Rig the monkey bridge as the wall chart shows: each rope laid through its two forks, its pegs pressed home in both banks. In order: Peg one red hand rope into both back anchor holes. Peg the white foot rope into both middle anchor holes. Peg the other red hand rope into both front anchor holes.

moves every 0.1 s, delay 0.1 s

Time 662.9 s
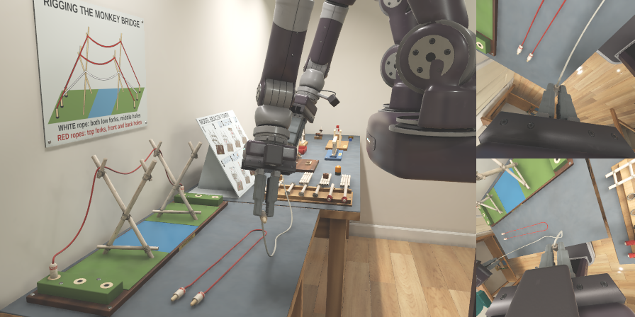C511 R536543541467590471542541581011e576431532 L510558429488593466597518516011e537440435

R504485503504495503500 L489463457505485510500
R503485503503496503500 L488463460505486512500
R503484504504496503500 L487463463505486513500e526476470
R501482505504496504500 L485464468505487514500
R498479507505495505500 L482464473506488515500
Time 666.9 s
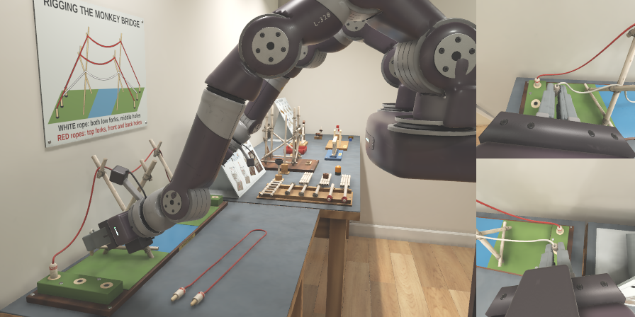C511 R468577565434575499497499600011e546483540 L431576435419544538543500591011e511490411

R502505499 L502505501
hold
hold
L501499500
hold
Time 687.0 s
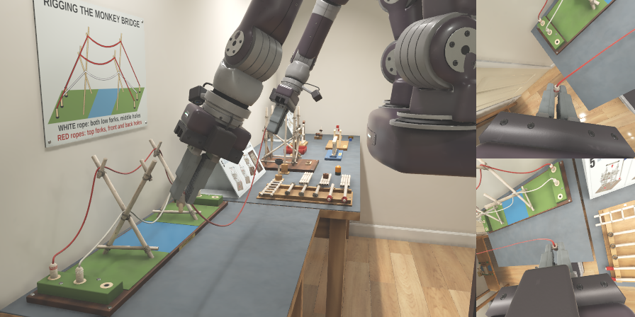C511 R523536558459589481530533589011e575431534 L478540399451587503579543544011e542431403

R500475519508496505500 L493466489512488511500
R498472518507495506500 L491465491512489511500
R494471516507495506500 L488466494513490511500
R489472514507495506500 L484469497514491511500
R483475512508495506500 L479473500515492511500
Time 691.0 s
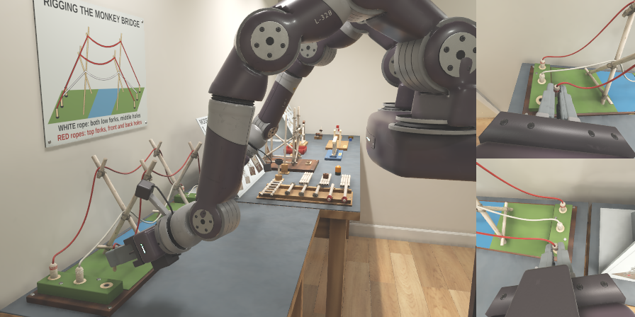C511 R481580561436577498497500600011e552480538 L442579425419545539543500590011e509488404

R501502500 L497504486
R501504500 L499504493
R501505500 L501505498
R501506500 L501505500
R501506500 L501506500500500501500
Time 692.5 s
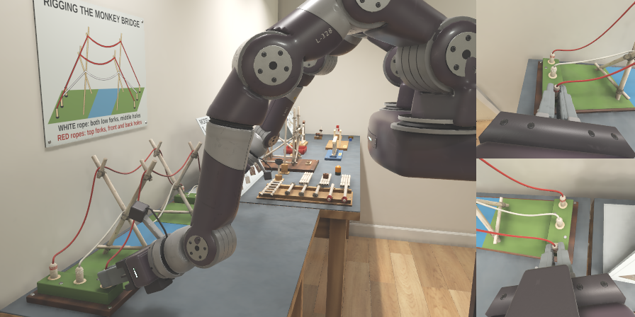C511 R481586561435576498497500600011e552487539 L441585421418542539544500590011e509496401

R501510499 L501510500
R501511499 L501511501
hold
hold
R501506499 L501506500e505500502
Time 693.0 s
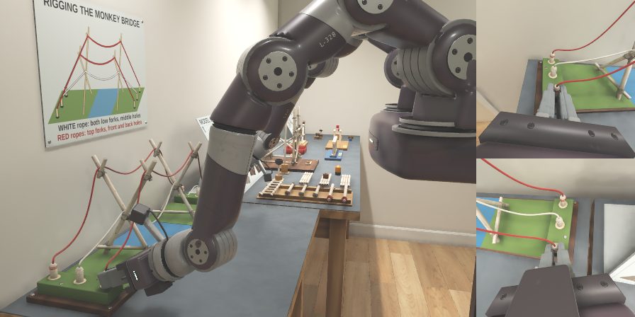C511 R481586561434575498497500600011e552487539 L441585421418541540544501590011e510497401

R501501499500500497519e497500500 L501502500499499496519e506496502
L501501500
R500499500 L502501500499500498500
L502501501
hold
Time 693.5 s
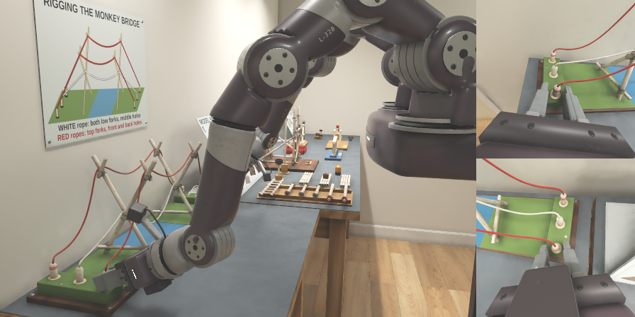C511 R481586561436577498497500600030e552486538 L440586421419544539543500590030e512496401

hold
hold
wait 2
R504495500 L506499500
R509490499500500500503 L510496498
R516482498 L516491494
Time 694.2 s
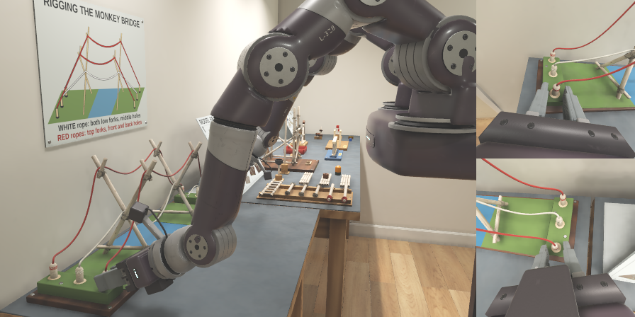C511 R483585561436577498497500600033e553484538 L442585421419545539543500590030e512495401

R522476496500500498527 L520484491500500499518
R529469490500500494500 L524478490497500495500
R534466484500500490524 L526473491495500490521
R536465482499500489500 L528469493493500486500
R534468482499499489510e506471495 L528467493493500485518e535450507
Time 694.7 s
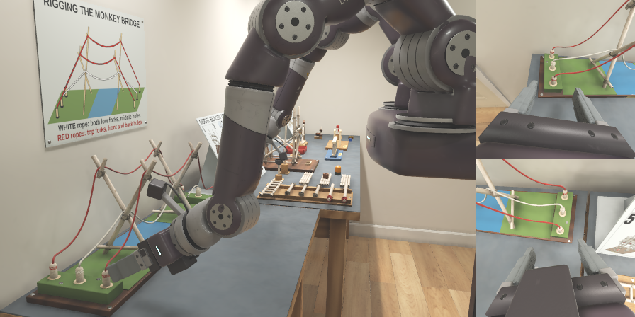C511 R498569556445583499497500600084e560464533 L455574416425556535543501590069e517476399

R527475486500499491500 L527468494493500485500
R520482489500500493500 L525470494493500486507
R510491494 L519477496495500489500
L512485497497501492500
R501500499 L506492498
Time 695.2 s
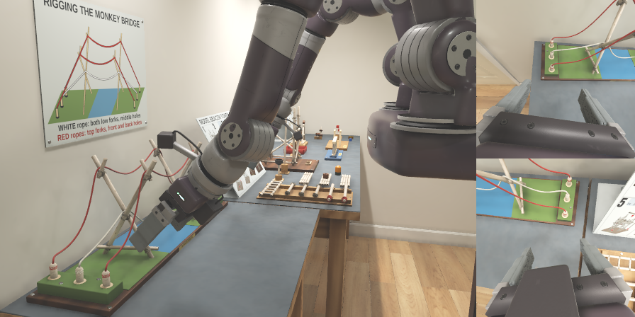C511 R506562552453588499497500600094e564453530 L466561414439574529543500590094e529456402

R501499499
hold
L501499500
hold
hold
hold
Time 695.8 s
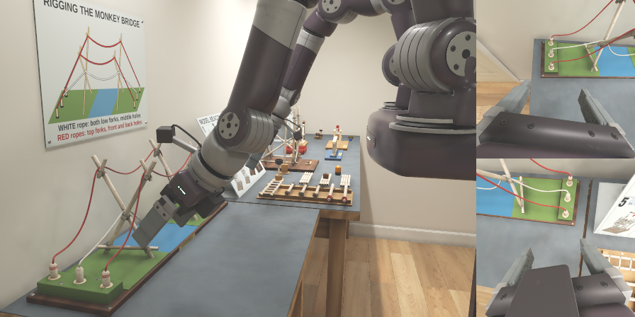C511 R506561552453588498497500600094e564453530 L466561414440575529543500590094e530455401

L500499501
hold
hold
hold
hold
hold
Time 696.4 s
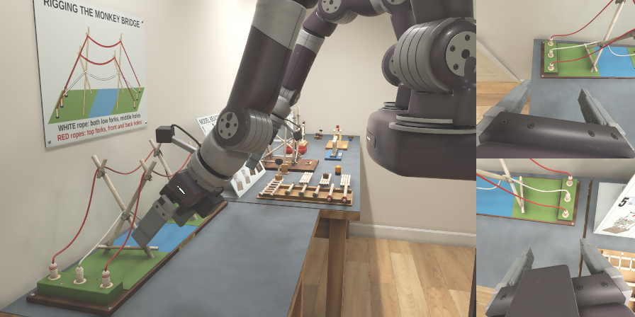C511 R506561552453588498497500600094e564453530 L466561414440574529543500590094e530455402

hold
hold
hold
hold
hold
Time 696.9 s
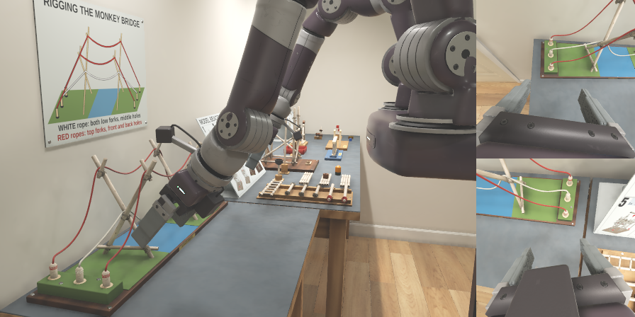C511 R506561552453588498497500600094e564453530 L466561414440574529543500590094e530455402

done
